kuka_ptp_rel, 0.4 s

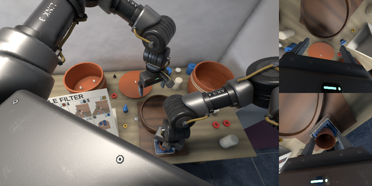R joints 82 -9 -121 117 -66 -20 34, 292 -17 70, 0 0 -100, 0 -100 0, 72. L joints 104 16 -121 113 -60 2 54, 460 132 192, 0 0 -100, -77 64 0, 102. Torso joints 733. Base. Head 26 57. Camera 113 30 715, 49 23 -84, 43 -90 0

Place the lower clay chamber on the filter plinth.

R: PTP_REL {A1 4.07, A2 0.10, A3 3.30, A4 3.86, A5 -1.84, A6 3.32, A7 4.03}
L: PTP_REL {A1 0.38, A2 4.82, A3 -1.53, A4 -1.26, A5 0.25, A6 0.54, A7 -6.10}
